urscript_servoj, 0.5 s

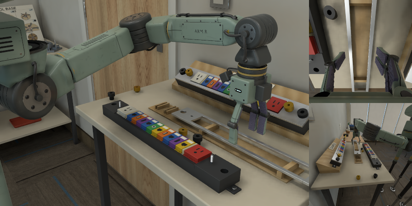R joints -12 103 83 96 -103 -96 5, 639 -318 53, 0 0 -100, 100 0 0, 79. Torso joints 612. Base. Camera 51 -738 438, 55 73 -40, 80 -61 -2
servoj([-0.2016, 1.7957, 1.4473, 1.6673, -1.8055, -1.6684, 0.0816])
rq_move(87)
set_torso([0.612])
set_base([0.000, 0.000, 0.0000])

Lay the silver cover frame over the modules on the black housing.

servoj([-0.2044, 1.7673, 1.4673, 1.6843, -1.7771, -1.6478, 0.0753])
rq_move(138)
